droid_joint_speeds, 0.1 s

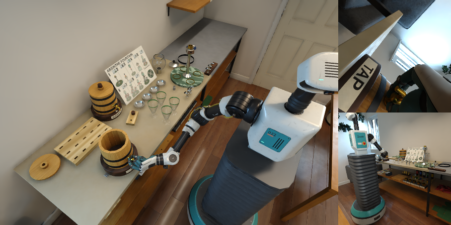R joints -20 35 87 -78 -48 32, 371 -556 901, 15 -99 2, 99 15 -1, 6, tips 14 35 124, 23 56 126, 6 57 125, -10 43 56, -22 42 51. Torso joints 377. Base. Camera 688 -103 1857, -56 -38 -74, -59 81 3

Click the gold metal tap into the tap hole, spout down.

[0.02, 0.03, -0.06, -0.01, 0.02, 0.05, 1.00, -0.006, -0.057, 0.028, 0.013, 0.023, 0.013, 0.002, 0.016, 0.011, 0.000, 0.000, 0.000, 0.000, 0.000, 0.000, 0.000, 0.000, 0.000, 0.00]
